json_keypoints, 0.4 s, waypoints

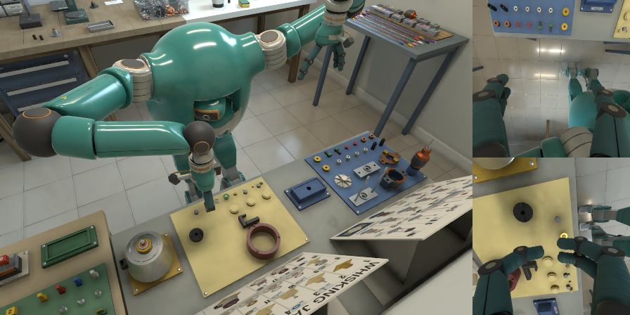R 419 -163 73, 0 -1 -100, -99 12 0, 18, tips 0 -19 128, 12 16 130, -12 16 130. L 259 314 274, 0 0 -100, 0 -100 0, 126, tips 0 75 145, 12 -74 147, -12 -74 147. Base. Camera 849 -295 709, -61 32 -72, 46 89 1
{"right": {"points": [419.0, -161.7, 192.7, 438.0, -165.2, 72.8, 400.6, -160.6, 72.6], "thumb": [0.0, -18.7, 128.4], "index": [11.5, 15.9, 129.9], "middle": [-11.5, 16.2, 129.8]}, "left": {"points": [259.3, 313.6, 394.3, 258.9, 240.7, 274.2, 258.7, 386.8, 274.4], "thumb": [0.0, 75.1, 145.4], "index": [11.5, -74.0, 146.6], "middle": [-11.5, -74.0, 146.6]}, "base": [0.0, 0.0, 0.000]}

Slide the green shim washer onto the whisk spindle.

{"right": {"points": [391.8, -91.4, 163.3, 411.9, -95.4, 43.4, 372.3, -89.3, 43.3], "thumb": [0.0, -19.0, 129.3], "index": [11.5, 18.1, 130.7], "middle": [-11.5, 18.5, 130.7]}, "left": {"points": [259.1, 313.7, 394.2, 258.7, 240.7, 274.2, 258.5, 386.8, 274.3]}}
